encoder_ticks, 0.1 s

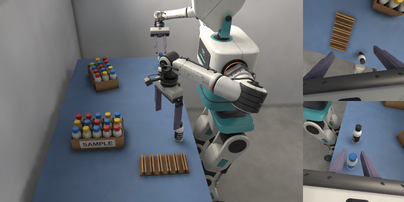R joints 56 101 -71 79 -37 96 -113, 290 -485 127, 2 74 -67, 100 -2 0, 46. L joints 144 64 -126 119 115 -92 74, 361 300 214, 0 0 -100, 42 -91 0, 128. Torso joints 363. Base. Camera 501 1133 919, -7 -80 -60, -100 9 0
2690,3194,1236,2945,1631,3141,757,46,3684,2776,616,3404,3361,1000,2885,128,363,0,0,2048

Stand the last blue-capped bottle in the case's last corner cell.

2680,3186,1220,2940,1633,3121,738,46,3684,2776,615,3404,3361,1000,2884,128,363,0,0,2048
